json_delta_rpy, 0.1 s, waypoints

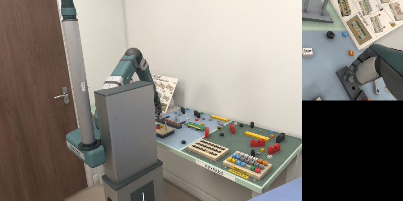R 329 -558 892, 0 0 -100, 41 -91 0, 3, tips 15 34 125, 16 62 126, 6 43 74. Base. Camera -859 516 1518, 73 -62 -30, -66 -75 -6

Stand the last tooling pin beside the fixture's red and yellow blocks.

{"arm": {"position": {"x": -0.2, "y": -1.0, "z": 0.1}, "rotation": {"roll": 0.1, "pitch": -0.1, "yaw": 0.1}, "grip": 0.00, "thumb": {"thumb_x": 0.0, "thumb_y": 3.6, "thumb_z": -0.5}, "index": {"index_x": -0.2, "index_y": -3.8, "index_z": -0.1}, "middle": {"middle_x": -0.1, "middle_y": 0.1, "middle_z": 0.2}}, "base": {"forward": 0.9, "left": 0.0, "turn_left": 0.0}}
